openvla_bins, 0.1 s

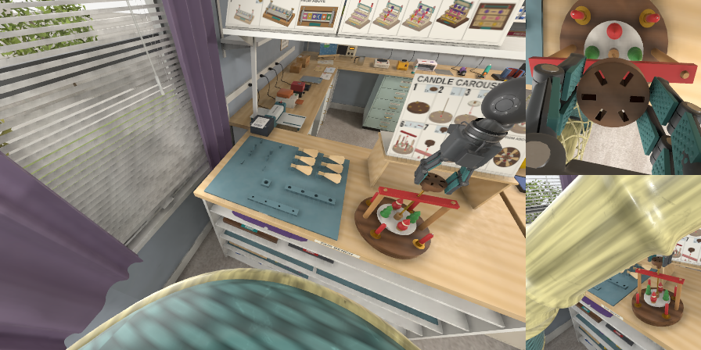R 490 14 527, 0 68 73, 87 36 -33, 62. Camera 661, 0 -69 -72

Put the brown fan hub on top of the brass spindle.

128 129 129 128 128 128 115
